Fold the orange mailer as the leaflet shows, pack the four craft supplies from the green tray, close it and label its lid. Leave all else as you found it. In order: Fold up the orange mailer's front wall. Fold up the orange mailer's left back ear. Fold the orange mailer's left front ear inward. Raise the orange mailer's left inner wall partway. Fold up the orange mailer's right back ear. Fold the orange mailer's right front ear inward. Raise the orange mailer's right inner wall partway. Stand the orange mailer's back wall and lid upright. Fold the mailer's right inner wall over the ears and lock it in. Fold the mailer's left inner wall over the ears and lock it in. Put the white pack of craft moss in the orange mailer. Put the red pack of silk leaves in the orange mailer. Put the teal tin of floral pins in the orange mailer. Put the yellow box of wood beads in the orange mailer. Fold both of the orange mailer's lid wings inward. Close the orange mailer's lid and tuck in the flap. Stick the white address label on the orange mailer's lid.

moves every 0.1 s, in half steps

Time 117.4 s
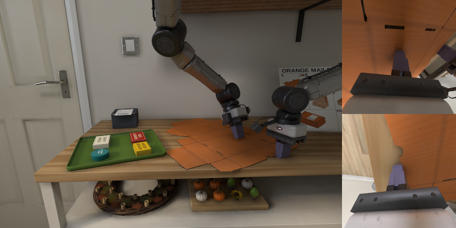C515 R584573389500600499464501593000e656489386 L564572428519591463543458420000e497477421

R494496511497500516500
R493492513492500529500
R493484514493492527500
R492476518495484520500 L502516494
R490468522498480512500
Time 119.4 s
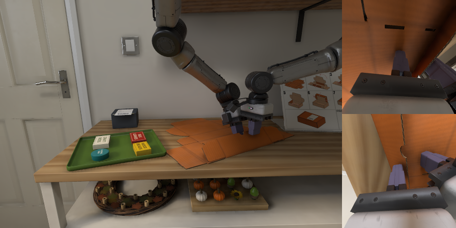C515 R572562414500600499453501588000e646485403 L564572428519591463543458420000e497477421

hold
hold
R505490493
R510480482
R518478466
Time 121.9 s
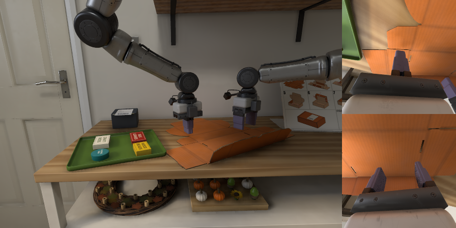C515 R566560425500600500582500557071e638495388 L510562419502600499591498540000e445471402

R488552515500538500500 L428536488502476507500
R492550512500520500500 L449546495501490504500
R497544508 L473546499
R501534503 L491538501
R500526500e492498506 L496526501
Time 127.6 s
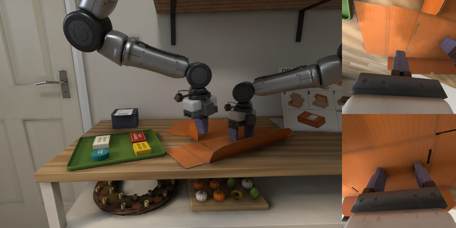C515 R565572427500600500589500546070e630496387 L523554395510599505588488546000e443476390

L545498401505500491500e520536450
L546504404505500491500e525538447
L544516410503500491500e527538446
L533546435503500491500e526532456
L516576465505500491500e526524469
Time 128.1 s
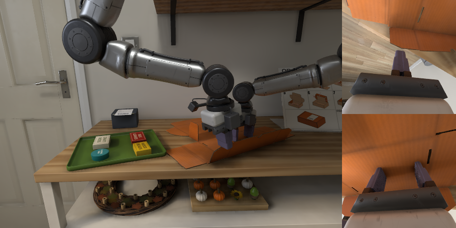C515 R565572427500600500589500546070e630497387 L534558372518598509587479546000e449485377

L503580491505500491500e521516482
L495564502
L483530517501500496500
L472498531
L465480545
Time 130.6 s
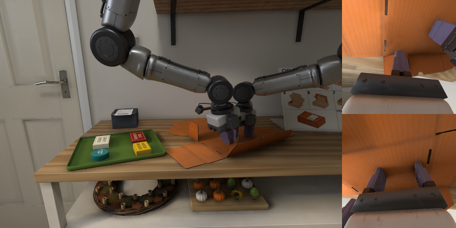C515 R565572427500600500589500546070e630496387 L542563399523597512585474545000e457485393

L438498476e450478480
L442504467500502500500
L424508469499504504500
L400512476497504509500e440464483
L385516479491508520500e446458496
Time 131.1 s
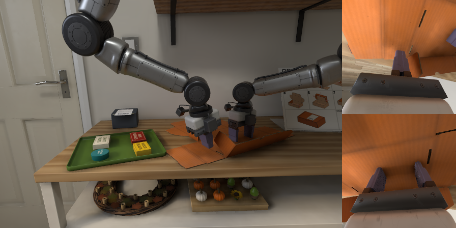C515 R565572427500600500589500546070e630496387 L522564392520597511587477544000e442478387

L385516477486514527500e458460504
L389514478488514528500e465464505
L399516480490512524500
L429522486492508516500
L461530495
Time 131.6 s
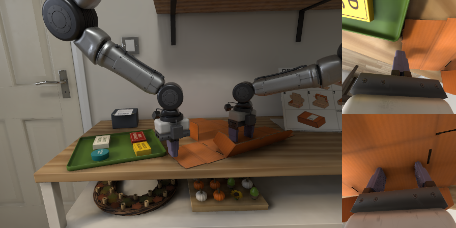C515 R565572427500600500589500546070e630496387 L496569387501600500594499535000e434469387

L488528498
L499522502
L509512505
L516504508
hold
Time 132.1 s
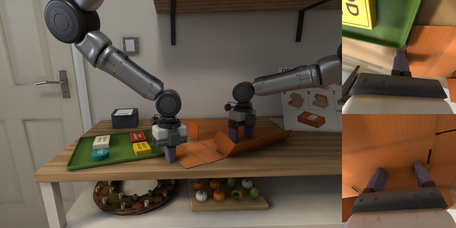C515 R565572427500600500589500546070e630496387 L496573387499600500594501535000e436471387

L511502506
hold
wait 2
L507500505503500499500
L509496505516502503500
L510490508527500507500e506512483
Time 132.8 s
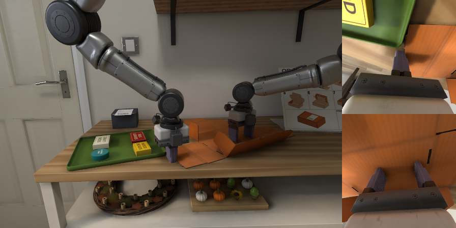C515 R565572427500600500589500546070e630496387 L496572387496600506594501535000e436472386

L513484507527492507500
L514476507520484505500
L516468508510480501500
L516460508504480499500
L520452509
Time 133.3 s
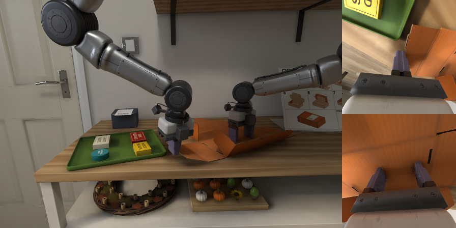C515 R565572427500600500589500546070e630496387 L498565388490598516587501549000e436474382

L523446512501496498500
L531440515e497490520
L538438520
L546438525
L552442527
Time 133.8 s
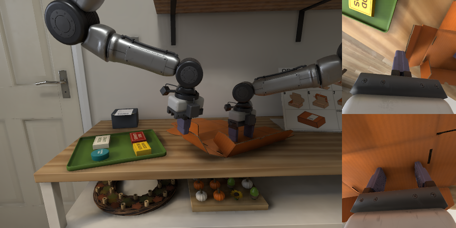C515 R565572427500600500589500546070e630496387 L507549393490598516587501549000e436472386

L559448531
L565456533e541520540
L572464538e552524544
L573474538e559526542
L573486538e565526538
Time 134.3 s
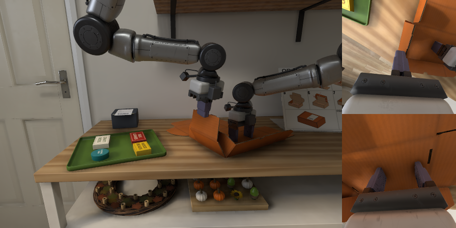C515 R565572427500600500589500546070e630496387 L524540402490598516587500549000e447477395

L572496538e567524534
L565504533e562522528
L554510527e552518522
L531508515
hold
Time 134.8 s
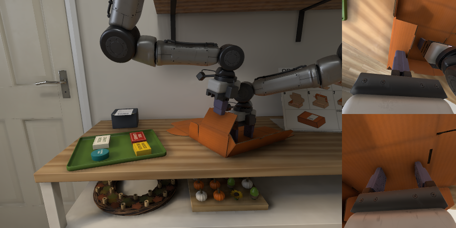C515 R565572427500600500589500546070e629496387 L537541409490598516587500549000e461482402

hold
hold
L500478500
R503514499500500500460 L499458502
R503500499500500500460 L489466502
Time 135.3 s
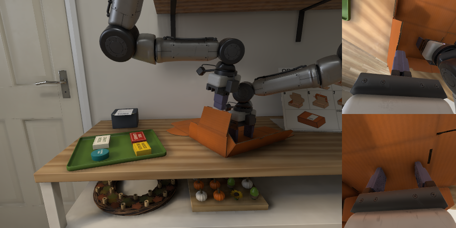C515 R565572427500600500589500546070e630496387 L537535409491598516587500549000e461481403

R504480501500500500460 L477492500500500500540
R514458520500500500460 L480520503498500499540
R530448547500500500460 L493542514495502496540e494494500
R548464574500500500460 L519560524489502494540e518504509
R558486588500498500460 L541570527486502493540e541514510
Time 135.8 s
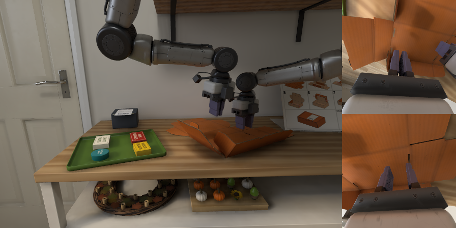C515 R572564438500600500589500546029e635494392 L536544412493599511588500548010e459480403

R564496595500500500467 L549580524484502490540e549520506
R564498596 L541582521484504490540
R559508593 L524580515487502493540
R551522584 L514572509491502495537
R535536557 L506558502
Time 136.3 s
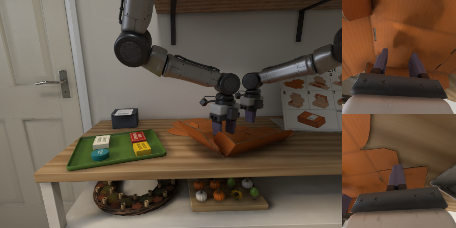C515 R587566461500600500589500546000e637488403 L544565416500600500589500546055e470485403

R517542529 L502542501
R507536511 L500528500
R504526508 L500520500
R502514505 L500510500
L500504500
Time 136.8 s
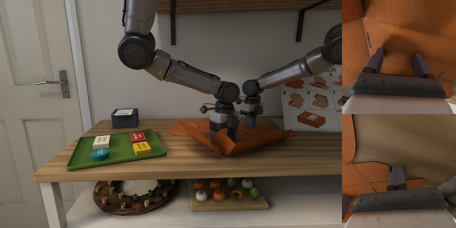C515 R589573464500600500589500546000e631487406 L544570416500600500589500546069e473487401

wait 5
L502500501
hold
hold
hold
R493500495 L493500495e492496504
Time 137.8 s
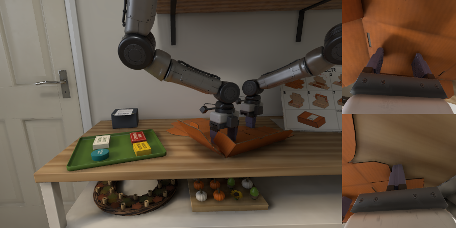C515 R589573464500600500589500546000e631488406 L545570416500600500589500546069e473487401

R486500493 L484500490e485494501
R474500489 L479500488
R471500486 L478500490
R470502483 L481500489
R470502483 L481500489
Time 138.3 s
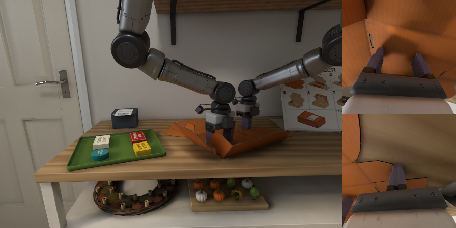C515 R583573461500600500589500546000e629489405 L540570414500600500589500546069e469486400

R468502482 L479502488
R469502485 L478502490
R477502488 L479500488
R482502490 L480500491
R495500496 L486508493
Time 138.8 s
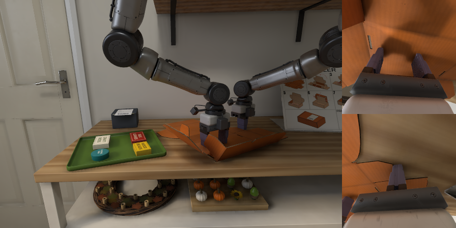C515 R577573458500600500589500546000e626490404 L534570411500600500589500546069e464486398

R509500505 L497516497
R513504507 L501520498
R509506505 L500518500
L500518500
hold
hold
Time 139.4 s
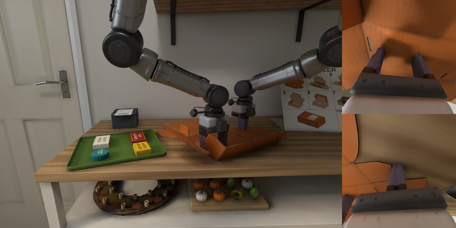C515 R578573458500600500589500546000e626489404 L534572411500600500589500546069e464486397

R508494503 L500504500
R508482503500498500500 L502492501e495496507
R504476501 L505476498500498500500e492492510
R501480503500498500500 L505470498
R500498500 L503490497500498500500
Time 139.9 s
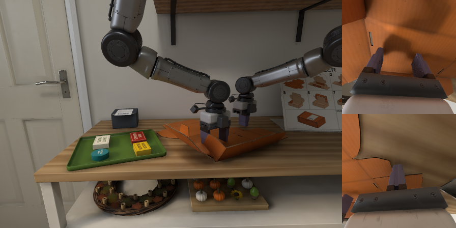C515 R579569459500600500588500547000e629490404 L535568410500600500588500547069e463485398

R501516498 L503516499
R501522498 L501526498
R500518500 L501520498
R499512502 L500518500
R499508502 L500518500
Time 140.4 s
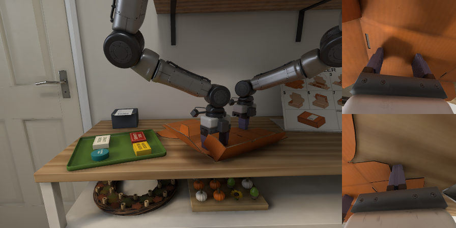C515 R579573459500600500588500547000e627490404 L535572410500600500588500548069e465486397

R500506500 L500518500
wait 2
R495504496
R487502493e497500503
R482502490e493500502
R482502490
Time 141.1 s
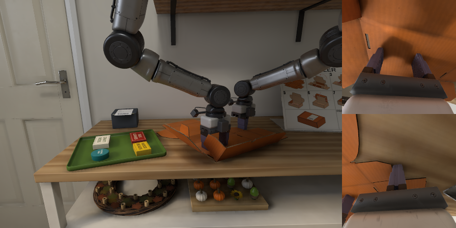C515 R577573458500600500588500547000e626490404 L535572410500600500588500548069e465487397

R490500492
R492498493
R492490493
R492482493
R489472490
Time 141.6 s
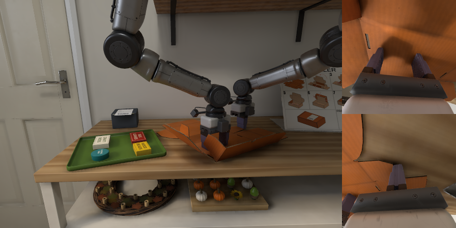C515 R577571458501600500588499547000e627490404 L535572410500600500588500548069e465486397

R483464488
R476460483
R469460481
R460466475
R451472470
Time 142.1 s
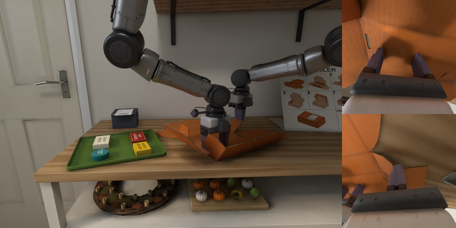C515 R572561455501600500588499547000e630489403 L535572410500600500588500548069e465486397

R444484466
R442494465
R450502472
R450512472
R458526475
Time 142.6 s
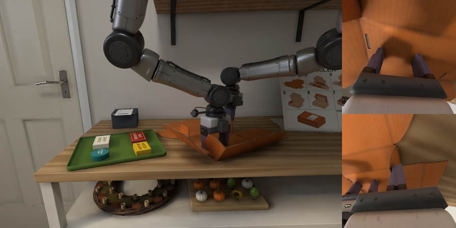C515 R558559448500600500588500547000e622492401 L535572410500600500588500548069e465486397

R463534479
R474538484
R482538490
R492532493
R496526494
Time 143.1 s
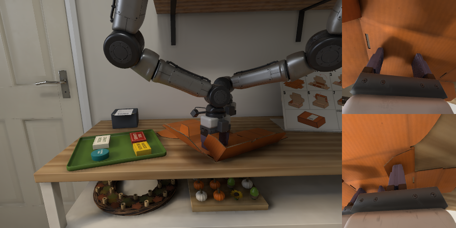C515 R551569444500600500588500547000e613493399 L535572410500600500588500548069e465486397

R499514497
hold
hold
hold
hold
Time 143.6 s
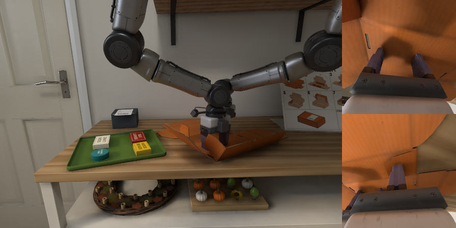C515 R550570443500600500588500547000e612493399 L535572410500600500588500548069e465486397

hold
R504502501
hold
hold
hold
R508482503
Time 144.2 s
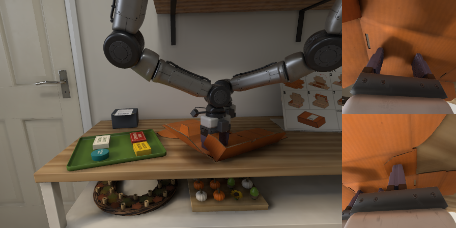C515 R551570444500600500588500547000e612493399 L535572410500600500588500548069e465486397

R514464507e531496509
R527452514
R538452520
R546460525
R552472527
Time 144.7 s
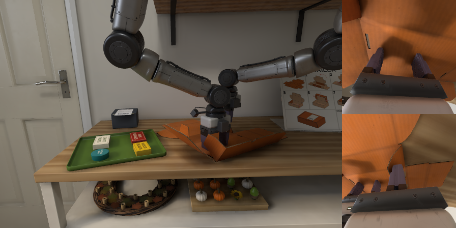C515 R558560447500600500588500547000e622492402 L535572410500600500588500548069e465486397

R550482515499500502500
R547490498
R556492473496498505500
R568488456495500507500
R571488436495500507500
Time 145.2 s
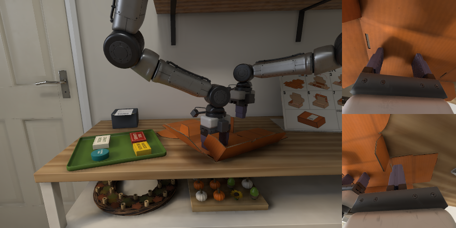C515 R572556445496600498588504548000e637491397 L535572410500600500588500548069e465486397

R566490419495500509500
R563492410495500509500e590490436
R562492407495500509500
R558494406495500509500
R556498405494500511500
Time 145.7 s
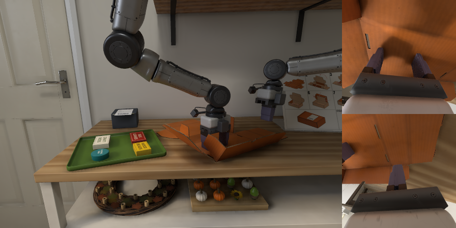C515 R588553422488599494587513547000e660488380 L535572410500600500588500548069e465486397

R556504405494500511500
R553514410495500509500
R538546433495500509500
R521576465495500509500
R506582489495500507500
